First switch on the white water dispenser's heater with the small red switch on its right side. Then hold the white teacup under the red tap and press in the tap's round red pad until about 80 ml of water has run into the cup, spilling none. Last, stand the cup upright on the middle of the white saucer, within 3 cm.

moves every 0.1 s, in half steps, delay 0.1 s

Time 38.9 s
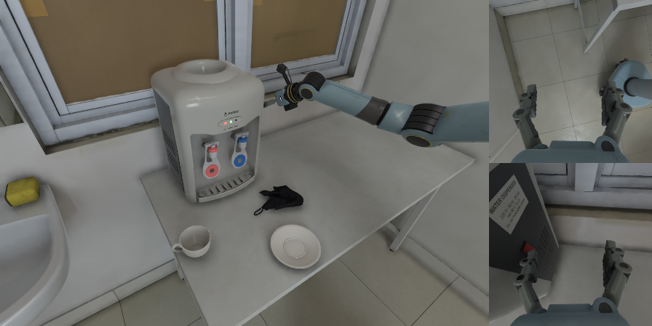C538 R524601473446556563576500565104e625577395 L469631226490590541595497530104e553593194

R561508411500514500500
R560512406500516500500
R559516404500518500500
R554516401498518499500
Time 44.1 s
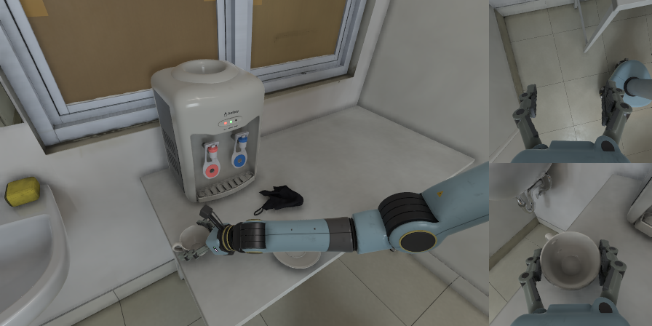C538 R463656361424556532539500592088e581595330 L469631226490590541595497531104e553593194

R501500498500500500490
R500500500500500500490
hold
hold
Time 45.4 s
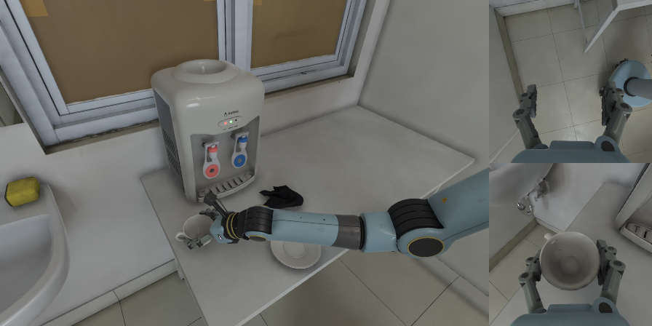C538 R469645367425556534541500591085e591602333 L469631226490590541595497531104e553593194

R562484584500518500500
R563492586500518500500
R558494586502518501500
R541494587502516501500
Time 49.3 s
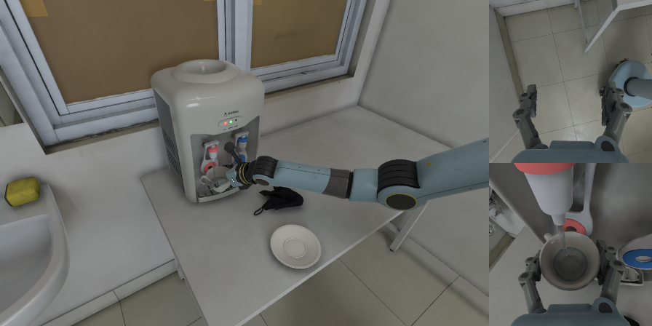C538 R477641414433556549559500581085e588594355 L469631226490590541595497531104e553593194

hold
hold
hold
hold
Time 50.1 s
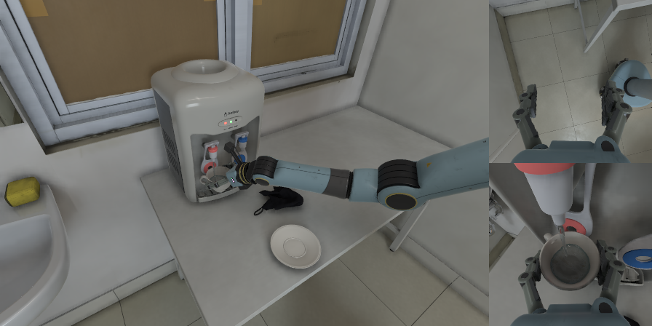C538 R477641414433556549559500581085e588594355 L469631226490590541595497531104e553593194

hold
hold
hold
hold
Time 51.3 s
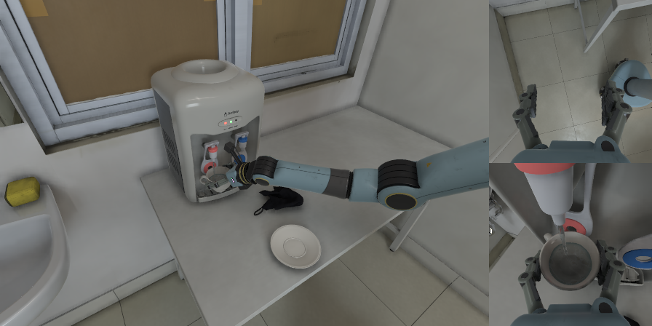C538 R477641414433556549559500581085e588594355 L469631226490590541595497531104e553593194

R507498488
R511496485
R512498481
R512496483
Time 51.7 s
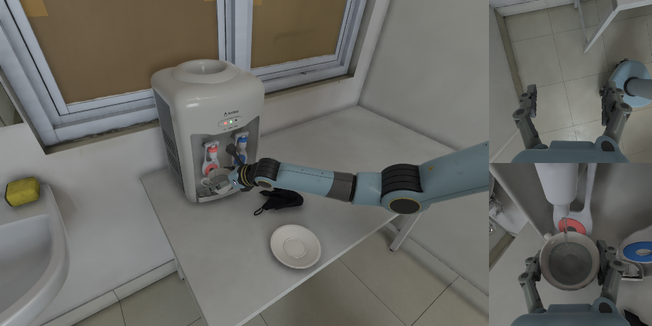C538 R479641411433556549559500581085e591597354 L469631226490590541595497531104e553593194

R508498486
R504498491
R503498493
hold
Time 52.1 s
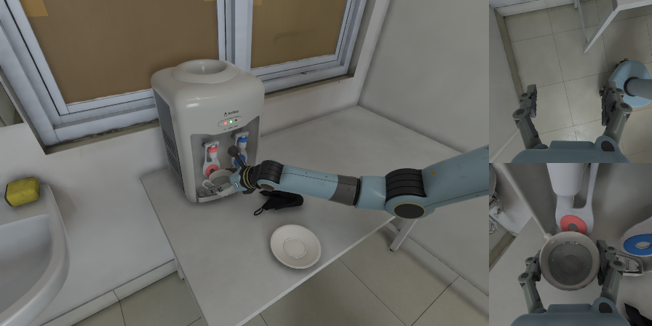C538 R480641409433556549559500581085e593598353 L469631226490590541595497531104e553593194

hold
hold
R506498492
R512498483
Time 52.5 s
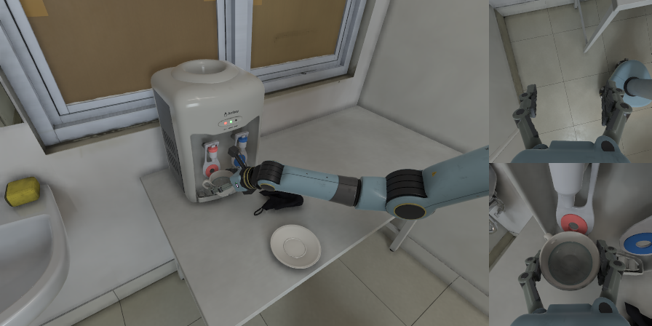C538 R480641408433556549559500581085e593598353 L469631226490590541595497531104e553593194

R522498470
R532498457
R546500444502498501500
R559498439502496501500
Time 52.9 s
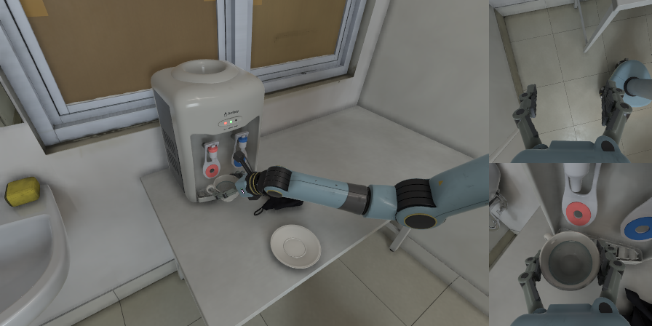C538 R486641401433556549559500581085e599602350 L469631226490590541595497531104e553593194

R571500437499494502500
R576500439499492502500
R579502443500490500500
R583502444500490500500
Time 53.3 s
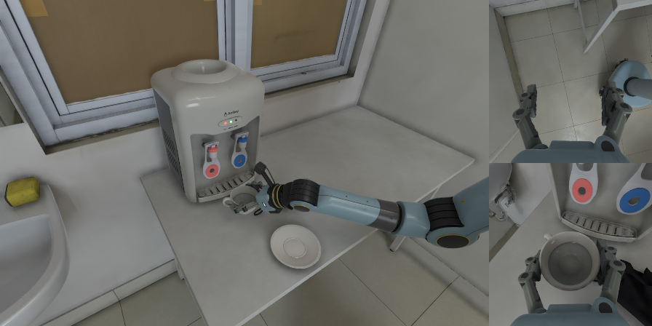C538 R500641388431556546555500583085e615611343 L469631226490590541595497530104e553593194

R583502444500490500500
R584502443500488500500
R584502443500488500500
R583502444500490500500
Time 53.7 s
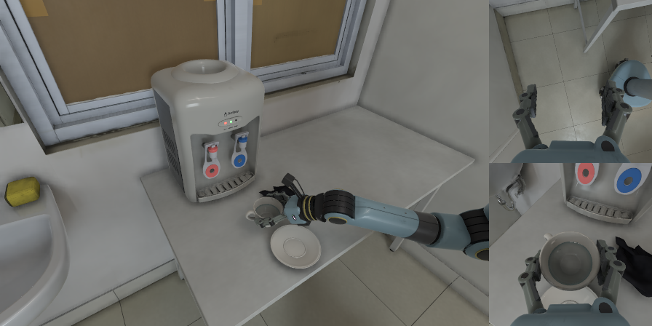C538 R518642376428556540548500587085e635614338 L469631226490590541595497530104e553593194

R580504445499490502500
R574510449499490502500
R556526461500492500500
R535538476
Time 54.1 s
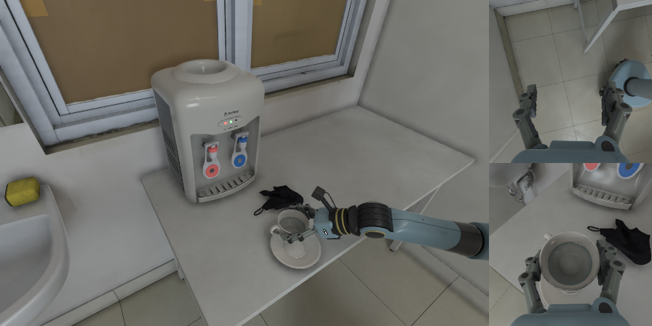C538 R535645365425555535542500591085e656612330 L470631226490590541595497531104e553593194

R516538489
R506526496
hold
R502502501
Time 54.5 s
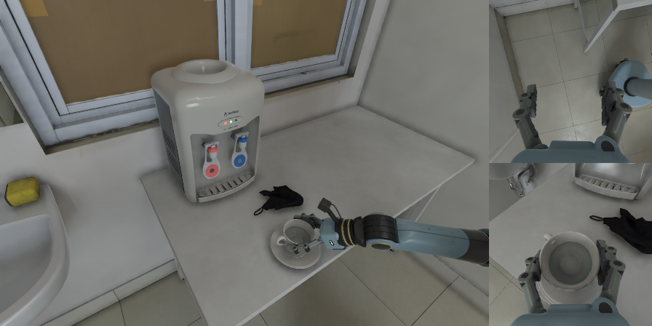C538 R536651363424556535542500591085e658612328 L469631226490590541595497531104e553593194

hold
hold
R501502498500498500500
R501506498
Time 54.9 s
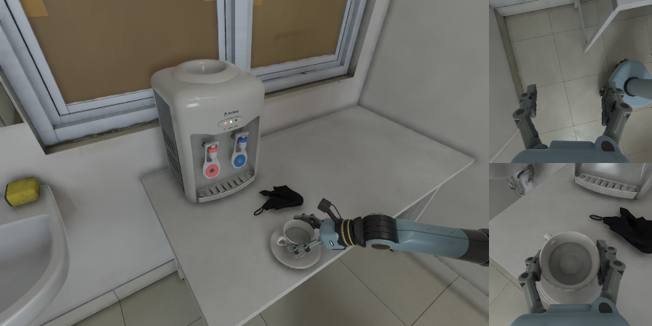C538 R536651364424556535542500591085e658612328 L469631226490590541595497531104e553593194

R500512500
R502516501
R502514501
R502510501498500499500
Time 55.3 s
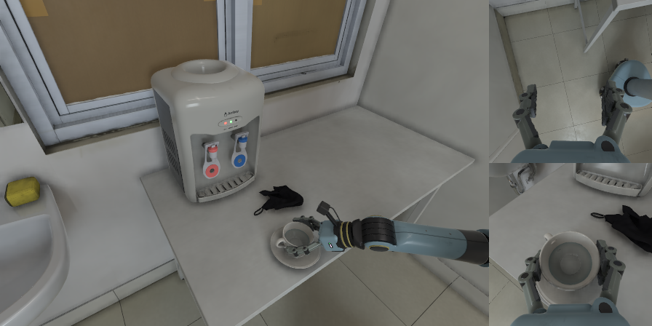C538 R537654364424556534541500591085e658612329 L469631226490590541595497531104e553593194

R500504500
hold
hold
R500502500500500500514
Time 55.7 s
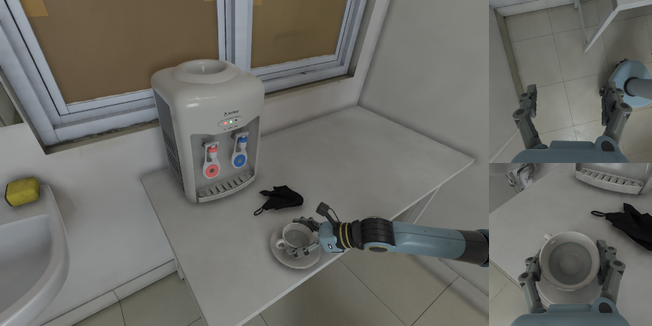C538 R536655364424556534541500591085e658612329 L470631226490590541595497531104e553593194

hold
R500500500
hold
R505494498
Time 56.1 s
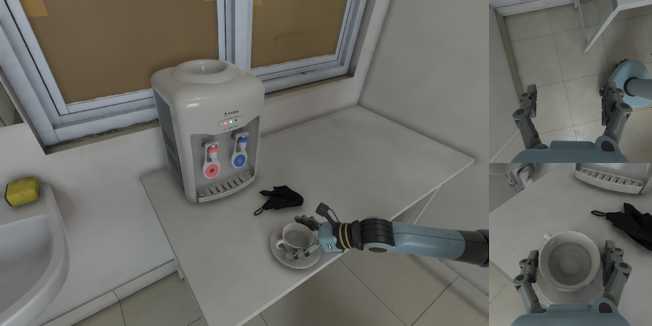C538 R536655364424556534541500591103e657612329 L469631226490590541595497531104e553593194

R511488494
R522478490
R535464485
R546448481
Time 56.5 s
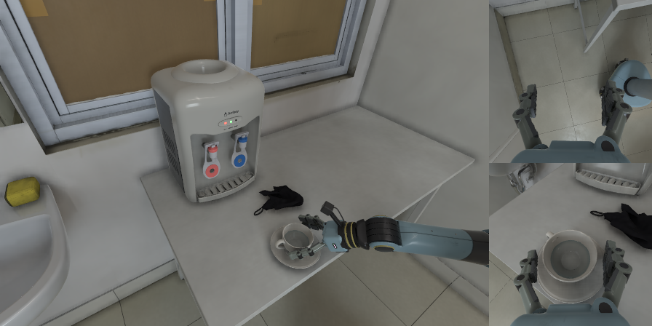C538 R541650362425556534541500591104e662611327 L469631226490590541595497531104e553593194

R551434478
R551428478
R546432481
R535446485
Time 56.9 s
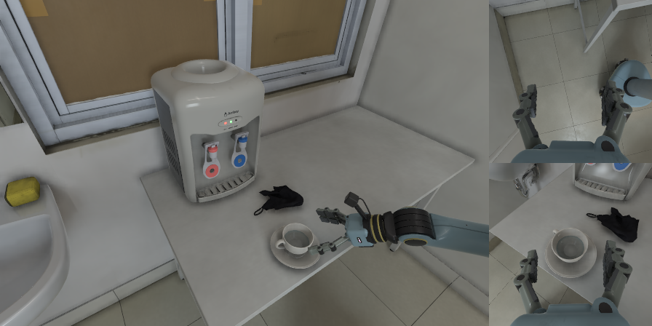C538 R551637357424556534541500591104e673606325 L470631226490590541595497531104e553593194

R522464490
R513480495
hold
hold
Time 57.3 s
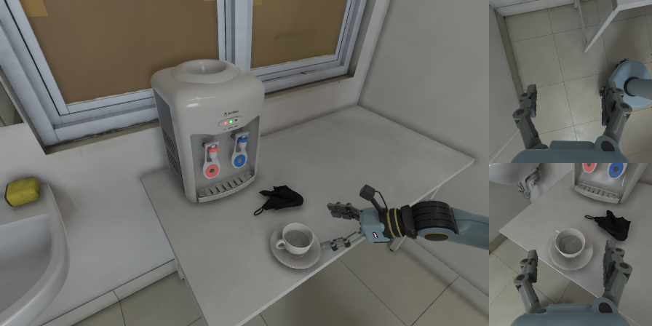C538 R554632356424556534541500591104e676605324 L469631226490590541595497531104e553593194

hold
hold
R500498500
hold
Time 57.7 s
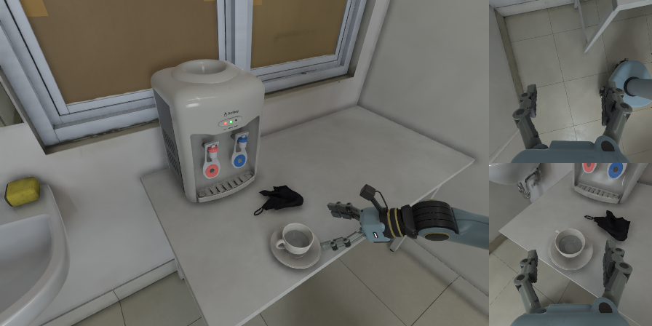C538 R554632356424556534541500591104e677605324 L470631226490590541595497531104e553593194

hold
hold
hold
hold
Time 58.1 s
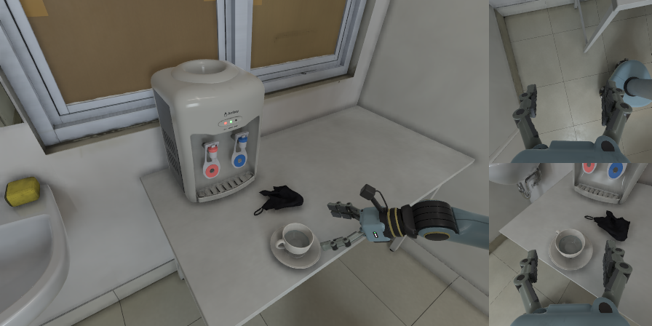C538 R554631356424556534541500591104e677605324 L470631226490590541595497531104e553593194

hold
hold
hold
hold
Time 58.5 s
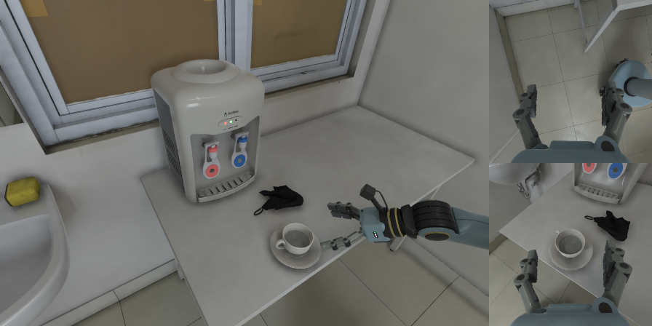C538 R554632356424556534541500591104e677605324 L470631226490590541595497531104e553593194

hold
hold
hold
hold
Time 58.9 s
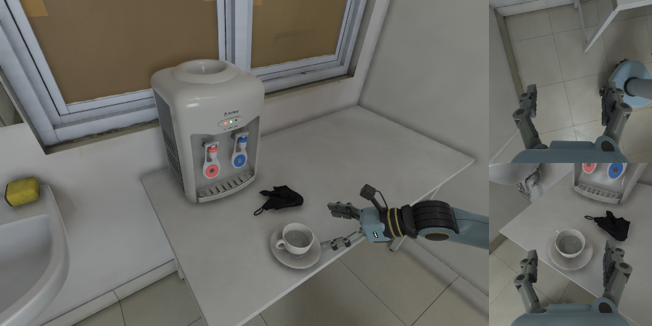C538 R554632356424556534541500591104e677605324 L470631226490590541595497531104e553593194

done
